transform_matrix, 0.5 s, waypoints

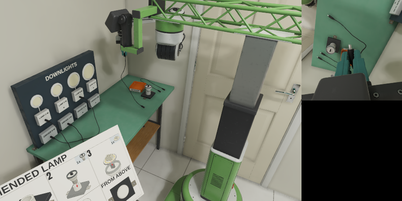R 730 -133 415, -4 0 -100, 84 54 -3, 11. Base. Camera -165 960 961, 44 -71 -55, -84 -54 2
matrix: -0.541 0.840 -0.036 0.730 0.840 0.542 0.000 -0.133 0.020 -0.030 -0.999 0.415; gripper: 0.011
base: 0.000 0.000 0.000

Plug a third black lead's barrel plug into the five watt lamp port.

matrix: -0.195 0.946 0.258 0.789 0.981 0.194 0.030 -0.132 -0.021 0.259 -0.966 0.539; gripper: 0.000
